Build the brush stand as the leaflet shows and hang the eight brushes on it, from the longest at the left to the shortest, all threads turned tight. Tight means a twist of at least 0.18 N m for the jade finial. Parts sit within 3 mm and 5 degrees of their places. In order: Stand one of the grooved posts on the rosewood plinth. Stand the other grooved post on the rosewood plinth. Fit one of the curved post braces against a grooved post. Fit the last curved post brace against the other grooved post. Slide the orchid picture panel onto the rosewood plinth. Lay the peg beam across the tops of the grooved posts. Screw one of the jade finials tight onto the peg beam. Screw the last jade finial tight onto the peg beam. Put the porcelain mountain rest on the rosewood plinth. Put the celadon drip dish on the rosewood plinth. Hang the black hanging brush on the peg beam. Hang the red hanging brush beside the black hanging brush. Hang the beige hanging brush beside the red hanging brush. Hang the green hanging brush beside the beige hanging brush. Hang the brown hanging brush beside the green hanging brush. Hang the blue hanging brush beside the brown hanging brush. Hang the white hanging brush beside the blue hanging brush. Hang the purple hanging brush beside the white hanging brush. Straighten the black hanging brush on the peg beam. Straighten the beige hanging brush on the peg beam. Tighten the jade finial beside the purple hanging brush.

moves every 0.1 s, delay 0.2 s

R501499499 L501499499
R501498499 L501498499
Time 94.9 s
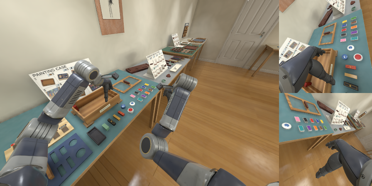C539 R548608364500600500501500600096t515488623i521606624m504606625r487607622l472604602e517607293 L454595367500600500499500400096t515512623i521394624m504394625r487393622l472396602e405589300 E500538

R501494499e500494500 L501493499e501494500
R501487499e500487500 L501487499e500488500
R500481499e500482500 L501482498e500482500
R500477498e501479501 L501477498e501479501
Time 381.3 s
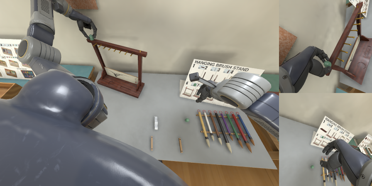C558 R575602307499600499556501583028t515525625i524568626m506568626r490540566l478539560e621571238 L426580408500600500416500446022t517472625i525435625m506435626r490457556l478458551e412557326 E534557

L500498498500473500500r500501504l500502504
L500499498500473500500t499494500i499505500m501505500r500502508l501502507
L501499499501483500500e491502489
Lt500494500i500505500m500506500
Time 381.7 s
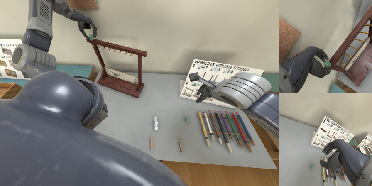C558 R575602307499600499556501583028t515525625i524568626m506568626r490540566l478539560e621571238 L426580407500600499434499425029t516475625i524432625m506431626r490458560l478460554e407560320 E534557

Lt500499500i500501500m500501500
Lt501487496i499506498m499506497r500500499l500500499
L500499498t502474490i498512496m499512494r500500497l500500498
Lt504466485i498516494m499516492l501500497
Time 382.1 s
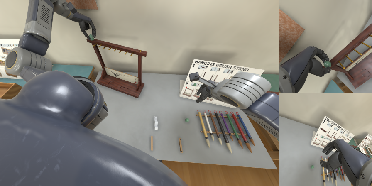C558 R575602307499600499556501583028t515525625i524568626m506568626r490540566l478539560e621571238 L426580408500600500446500416020t515471625i524437626m506436626r490460566l479461559e404561317 E534557

Lt504468486r500500497
Li497517494m500517493r500500497l501499497
L500499498500502500500m500517492r500500497
L500499498500505500500r500500497l500500498
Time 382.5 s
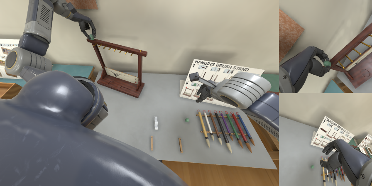C558 R575602307499600499556501583028t515525625i524568626m506568626r490540566l478539560e621571238 L426580408500600500446500416016t515468624i524438625m506436625r490460562l479461556e404561317 E534557

L500499499500506500500t503469486i497516494r500499497l500500498
L501499499500506500500
L501499499500506500500
L501499498500506500500r500499498l500499499
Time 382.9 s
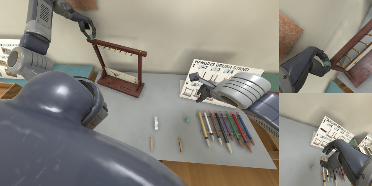C558 R575602307499600499556501583028t515525625i524568626m506568626r490540566l478539560e621571238 L426580408500600500439500421016t516468624i524438625m506436625r490459558l479460553e405560319 E534557

L500499498500506500500
L501499498500506500500
L501499498500506500500t500469486m499516493r499499499l500499499
L501499498500506500500
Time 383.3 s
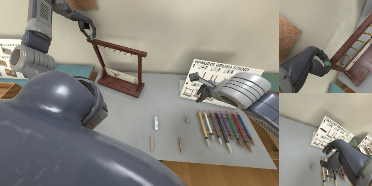C558 R575602307499600499556501583028t515525625i524568626m506568626r490540566l478539560e621571238 L426580408500600500433500426016t518468624i524438625m506437625r490459557l479459552e407560321 E534557

L501499499500506500500
L501499498500506500500
L501499498501506500500t498469486m500515493r500499499
L501499498501506500500
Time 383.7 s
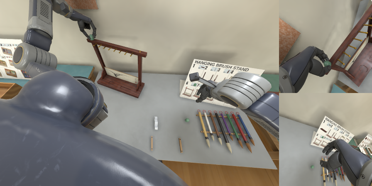C558 R575602307499600499556501583028t515525625i524568626m506568626r490540566l478539560e621571238 L426580408500600499427500431016t519468624i524438625m505438625r490458556l478459551e408559322 E534557

L501499498500506500500
L501499498500506500500t496469486
L501499498500506500500
L501499498500506500500t494469487
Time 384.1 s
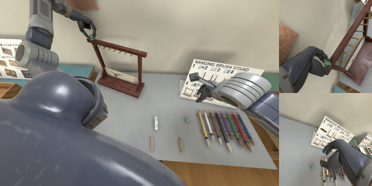C558 R575602307499600499556501583028t515525625i524568626m506568626r490540566l478539560e621571238 L426580408500600500421500439015t520468624i523438625m505438625r490457556l478459551e410559324 E534557

L501499498500506500500
L501499498500506500500
L501499498500505500500t493469486m501514494
hold
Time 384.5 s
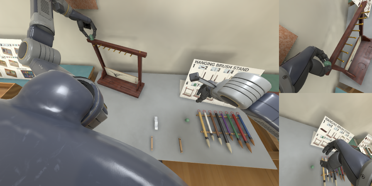C558 R575602307499600499556501583028t515525625i524568626m506568626r490540566l478539560e621571238 L426580408500600500417500444015t520468624i523438625m505438625r490457556l478459551e412558326 E534557

Lt492469486
hold
Lt496477491i498513495m500510495
Lt497492498i499504499m500504499
Lt500501500i500499500m500499500
Lt500502500i500498500m500498500
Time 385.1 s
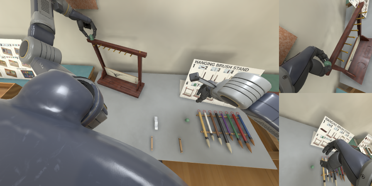C558 R575602307499600499556501583028t515525625i524568626m506568626r490540566l478539560e621571238 L426580408500600500416500446016t520469624i523438625m505438625r490457556l478459551e413557326 E534557

Lt499502500i500497500m500496500
Lt499503500i500496500m500496500
L500499499500498500500t497505500m501495500r500502504l500500503
L500499499500488500500t496503500m501497500r500501504l500501503e490504488
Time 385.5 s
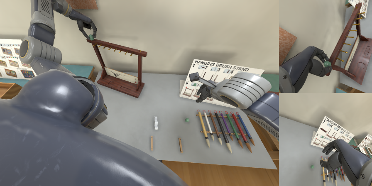C558 R575602307499600499556501583028t515525625i524568626m506568626r490540566l478539560e621571238 L426580408500600500415500447022t520472624i523435625m505435625r490457556l478459551e413557327 E534557

L500499498500477500500m501499500r500502507l501502506
L500499497500472500500t498500500
L501499498501473500500t498495500i500504500m501504500r500501506l501501505
L501499499501483500500t499494500i500505500m500505500
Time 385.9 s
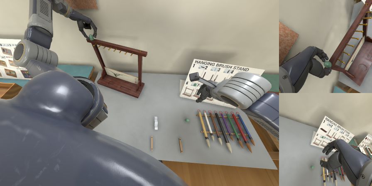C558 R575602307499600499556501583028t515525625i524568626m506568626r490540566l478539560e621571238 L426580408500600499426500433028t517475624i523432625m506431625r490459560l478460555e408558322 E534557

L501499499500494500500t499495500i500505500m500505500r500500502
Lt500500499i500505500m500501500
Lt501493498i500503499m500503499
Lt502479493i499508497m500508496r500500497l500500498
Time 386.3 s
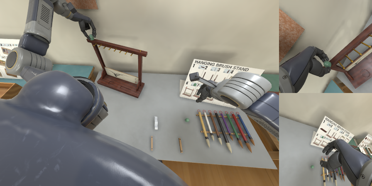C558 R575602307499600500556501583028t515525625i524568626m506568626r490540566l478539560e621571239 L426580408500600500446500416021t515472625i524436626m506435625r490460566l479461560e404561318 E534557

Lt503469488i498512495m499513494
Lt502476492i498510496m499510496r500500497l501500497
Li498511496m500511496r500500497
L500499498500502500500r500500497l501499497
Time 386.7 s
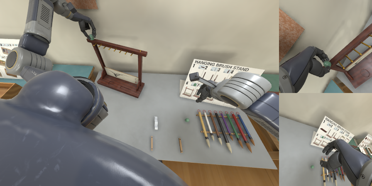C558 R575602307499600499556501583028t515525625i524568626m506568626r490540566l478539560e621571238 L426580408500600500446500416017t515469624i524438625m506436625r490460564l479461558e404561318 E534557

L500499498500505500500t503476491i498512496m500512495r500500497
L500499499500506500500r500500497l500500498
L501499499500506500500t502475491r500499497l500500498
L501499498501505500500l500500498
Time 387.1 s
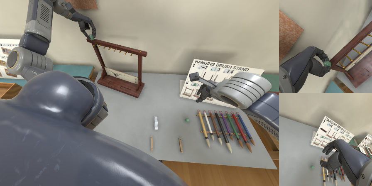C558 R575602307499600499556501583028t515525625i524568626m506568626r490540566l478539560e621571238 L426580408500600499441500419017t516469624i524437625m506436625r490460560l479460554e405561319 E534557

L500499498501505500500t500478492i498511496m500511495r500499498l500499498
L500499498500506500500
L501499499500506500500r500499499l500499499
L501499499500506500500t500475491i498513496m500512495l500499499
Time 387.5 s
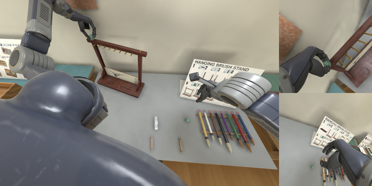C558 R575602307499600499556501583028t515525625i524568626m506568626r490540566l478539560e621571238 L426580408500600500436500423017t517469624i523437625m506436625r490459557l479460552e406561319 E534557

L501499498500506500500t500472489i498515495m499513495r499499499
L501499498500506500500t500469487i498516494m499515494r499499499
L501499498500506500500
L500499498500506500500t499470487m500515493r500499500
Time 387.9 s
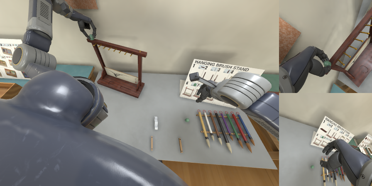C558 R575602307499600499556501583028t515525625i524568626m506568626r490540566l478539560e621571238 L426580408500600500429500430016t518468624i524438625m505437625r490458556l478458551e408560322 E534557

L501499499500506500500
L501499499500506500500
L501499498500506500500
L501499498501506500500t496470486
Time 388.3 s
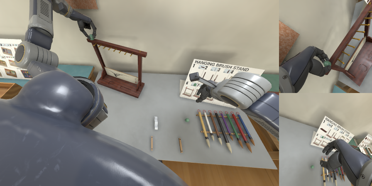C558 R575602307499600499556501583028t515525625i524568626m506568626r490540566l478539560e621571238 L426580408500600500423500436015t519468624i524438625m505437625r490457556l478458551e409559323 E534557

L501499498500507500500
L501499498500507500500
L501499498500506500500t494471487
hold
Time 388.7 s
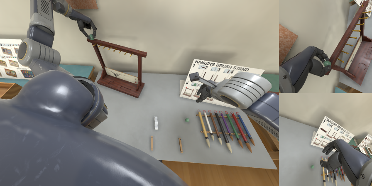C558 R575602307499600499556501583028t515525625i524568626m506568626r490540566l478539560e621571238 L426580408500600500417500444015t520467624i524438625m504438625r490457556l478458551e412557326 E534557

hold
Lt492471487
hold
Lt496478492i498512496m501510495
Lt497492498i499504499m501504499
Lt500501500i500499500m500499500
Lt500501500i500498500m500498500
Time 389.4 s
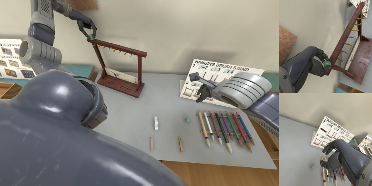C558 R575602307499600499556501583028t515525625i524568626m506568626r490540566l478539560e621571238 L426580408500600500416500445015t520468624i524438625m504438625r490457556l478458551e412557326 E534557

Lt500502499i500497500m499496500
Lt499503499i500496500m500496500
L500499498500499500500m500497500
L500499498500489500500t498503500r500501502l500501501e490503489
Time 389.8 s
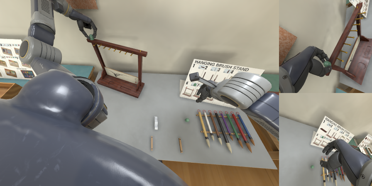C558 R575602307499600499556501583028t515525625i524568626m506568626r490540566l478539560e621571238 L426580408500600500416500446020t521471624i524436625m504435625r490457556l478458551e412557327 E534557

L500499498500477500500t498502501m501500500r500502503l500500502
L500499498500472500500t497501501r500502503l500501503
L500499498501474500500t496498501i500503501m502503501r500501508l501502508
L501499499501484500500t497496500i500504500m501504500r500501507
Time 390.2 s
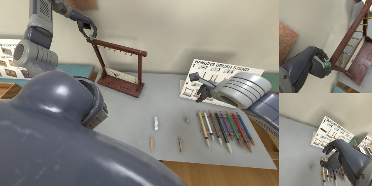C558 R575602307499600499556501583028t515525625i524568626m506568626r490540566l478539560e621571238 L426580407500600499426499432027t519474624i524433625m504432625r490458558l478459552e408559322 E534557

L501499499t498495500i500505500m501504500
L500499499500499500500t500498500i500506500m500505500
Lt500500499i500505500m501500500
L500499498t501487496i499505498m500505497r500500499l500500499
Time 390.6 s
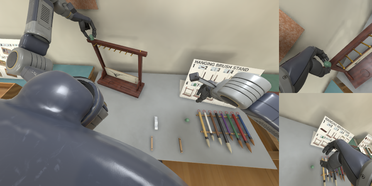C558 R575602307499600499556501583028t515525625i524568626m506568626r490540566l478539560e621571238 L426580408500600500445500416021t515472625i524436625m506435625r490460566l479461560e404561318 E534557

Lt502473491i498509496m499510495r500500497l501500497
Lt502472491i498510496m499511496
Lt502477492m500510496r500500497l501499497
L500499498500503500500i498512496m500511495r500500497l501500497
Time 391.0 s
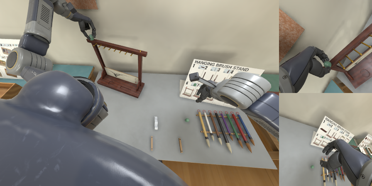C558 R575602307499600499556501583028t515525625i524568626m506568626r490540566l478539560e621571238 L426580408500600500446500416017t515470624i524438625m506437625r490460564l479461558e404561318 E534557

L500499498500505500500r500500497l500500498
L501499499500506500500r500500497l500500498
L501499499500506500500
L501499498500506500500t501478492m500511496r500499497l500499498
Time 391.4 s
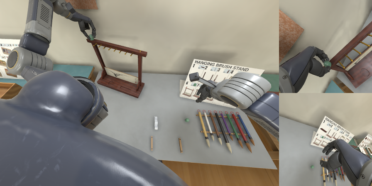C558 R575602307499600499556501583028t515525625i524568626m506568626r490540566l478539560e621571238 L426580408500600500443500418017t516469624i524438625m506437625r490460561l479461555e405561318 E534557

L501499498500506500500
L500499498500506500500t500476491l500499498
L501499498501506500500t500473490i497514495m500513495r500499499
L501499498500505500500t500470488i497515494m500515494l500499499
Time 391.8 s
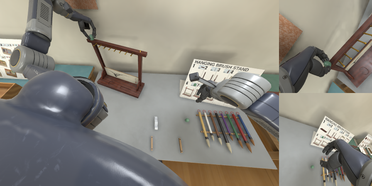C558 R575602307499600499556501583028t515525625i524568626m506568626r490540566l478539560e621571238 L426580408500600500436500423017t517469624i524438625m506437625r490459558l479460553e406560320 E534557

L501499499500506500500t500469487i497516494m499515493r499498499
L501499499500506500500
L501499498500506500500
L500499498500506500500e504495504
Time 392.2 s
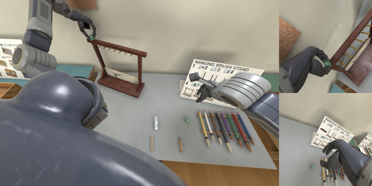C558 R575602307499600499556501583028t515525625i524568626m506568626r490540566l478539560e621571238 L426580408500600500429500429016t518469624i523438625m506438625r490458556l478459551e408560322 E534557

L500499498500506500500
L501499498500506500500t498470487
L501499498500506500500
L501499498500506500500t496470487
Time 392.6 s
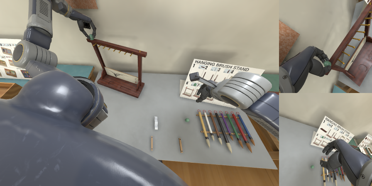C558 R575602307499600499556501583028t515525625i524568626m506568626r490540566l478539560e621570238 L426580408500600500424500435015t519469624i523438625m504438625r490457556l478459551e409558323 E534557

L501499498500506500500
L501499498501506500500
L501499498501506500500t494470487
L501500498500504500500
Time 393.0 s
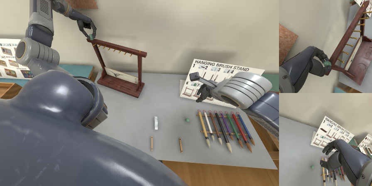C558 R575602307499600499556501583028t515525625i524568626m506568626r490540566l478539560e621570238 L426580408500600499419500442015t519468624i523438625m504438625r490457556l478459551e411557325 E534557

hold
Lt492470487
hold
Lt496478492i499512496m501510496
Lt497492498i500504499m501504499
